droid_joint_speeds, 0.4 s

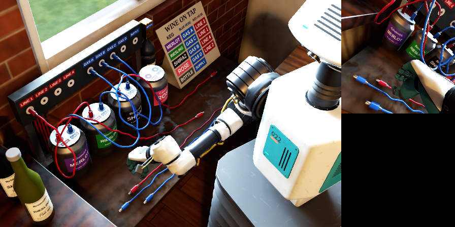R joints -33 23 116 -18 -73 91, 242 -408 82, 9 3 -100, 33 -94 0, 23, tips 16 28 124, 21 65 125, 4 65 125, -12 66 122, -28 68 109. Torso joints 452. Base. Camera 542 307 1187, -36 -59 -72, -86 51 1

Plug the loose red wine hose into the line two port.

[0.20, -0.18, -0.38, -0.12, 0.22, -0.07, 0.77, 0.000, 0.000, 0.000, 0.000, 0.000, 0.000, 0.000, 0.000, 0.000, 0.000, 0.000, 0.000, 0.000, 0.000, 0.000, 0.000, 0.000, 0.000, 0.000]
